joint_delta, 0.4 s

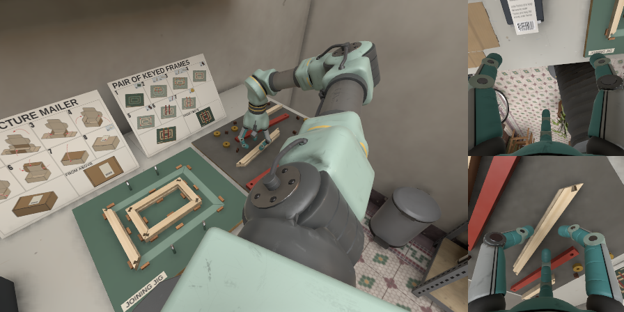R joints 49 100 -78 84 -100 73 157, 251 -687 66, 0 -1 -100, 97 -25 0, 46, tips 0 -31 147, 27 16 147, -27 16 146. L joints 108 27 -93 107 -109 110 -45, 444 85 279, 0 0 -100, 0 -100 0, 142, tips 0 82 147, 71 -41 147, -71 -41 147. Torso joints 440. Base. Head -65 44. Camera 59 -78 619, 30 -65 -70, -91 -42 0

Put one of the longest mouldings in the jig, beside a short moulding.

R487473469475528446518501t500499500i500500500m501500500 B500500500
